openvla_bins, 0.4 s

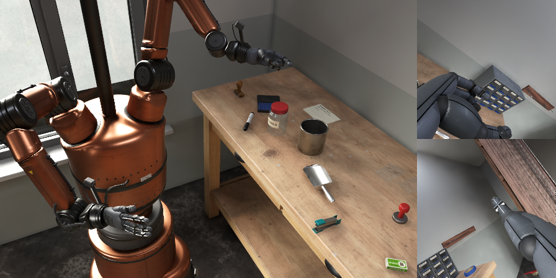R -156 174 1012, 93 -27 25, 33 30 -90, 24, tips 47 87 63, 22 118 85, 4 129 86, -15 121 82. L 220 -224 1178, 56 50 -66, -80 11 -60, 30, tips 13 -9 105, 13 -67 105, 5 -37 62, -9 -34 56. Camera 1922, 0 -79 -61

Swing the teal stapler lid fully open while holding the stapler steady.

160 117 144 103 115 141 75 128 128 128 128 128 128 128 128 128 128 128 128 140 149 118 176 162 132 73 128 129 128 128 129 128 129 128 128 128 128 129
